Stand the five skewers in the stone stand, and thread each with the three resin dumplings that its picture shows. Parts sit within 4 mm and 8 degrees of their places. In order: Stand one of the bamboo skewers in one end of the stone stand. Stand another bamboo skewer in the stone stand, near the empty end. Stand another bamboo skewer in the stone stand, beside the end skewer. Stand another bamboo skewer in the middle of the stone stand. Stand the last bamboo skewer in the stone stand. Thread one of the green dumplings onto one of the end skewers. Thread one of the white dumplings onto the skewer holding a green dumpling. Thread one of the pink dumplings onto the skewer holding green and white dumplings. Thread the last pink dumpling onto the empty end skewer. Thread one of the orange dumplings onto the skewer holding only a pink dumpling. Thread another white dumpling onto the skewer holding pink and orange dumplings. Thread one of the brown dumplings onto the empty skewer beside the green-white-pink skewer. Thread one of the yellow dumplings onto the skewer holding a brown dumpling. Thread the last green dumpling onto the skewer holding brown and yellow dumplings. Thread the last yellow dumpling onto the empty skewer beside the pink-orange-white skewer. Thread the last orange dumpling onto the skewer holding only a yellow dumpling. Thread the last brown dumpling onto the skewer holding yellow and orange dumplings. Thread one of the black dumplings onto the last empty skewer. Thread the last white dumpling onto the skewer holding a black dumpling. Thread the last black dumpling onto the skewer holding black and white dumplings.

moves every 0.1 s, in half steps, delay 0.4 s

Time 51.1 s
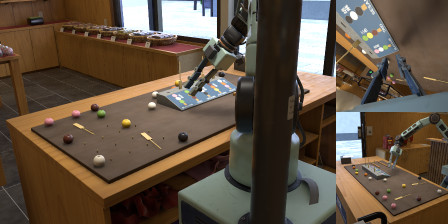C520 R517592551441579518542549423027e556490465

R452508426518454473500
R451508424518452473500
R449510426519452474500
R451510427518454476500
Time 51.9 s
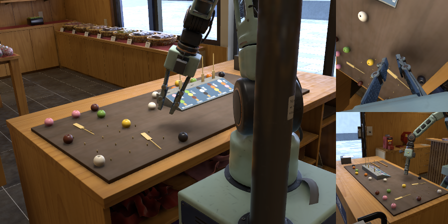C520 R494595517467594510593534488027e540476445

R468518452515460479500
R478516471511468483500
R488514483508478489500
R496508493503490494500
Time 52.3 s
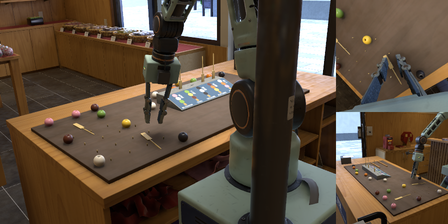C520 R484598502482597515596514525027e533473436

hold
hold
hold
R501506499500500500500
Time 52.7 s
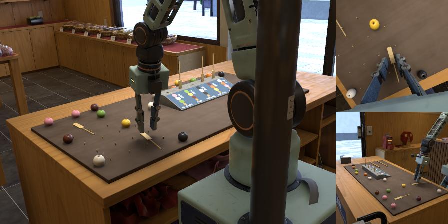C520 R480602496490597520589500546027e528472433

R501514499
R500518500
R501520501
R503518500
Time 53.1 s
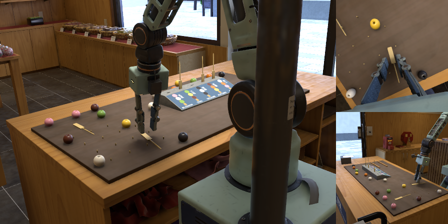C520 R480602497490597520589500546027e528472433

R500514500
R499510499
R500508500
hold
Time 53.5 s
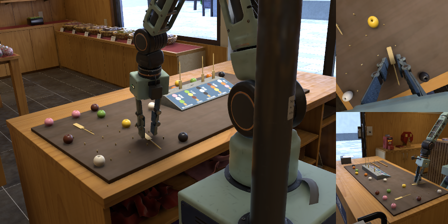C520 R480606496490598520589500546027e527473435

hold
hold
hold
R500502500
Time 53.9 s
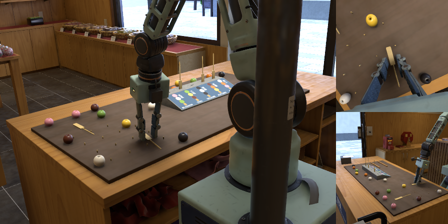C520 R480608496490597520589500546027e526474437

R499502499
hold
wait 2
R500502500500500500473
hold
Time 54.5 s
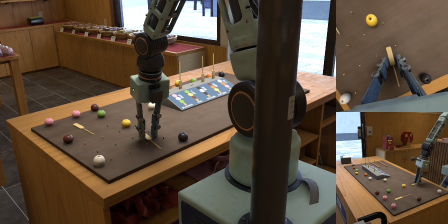C520 R480608496490597520589500546027e525474437

hold
hold
hold
hold
R500492500
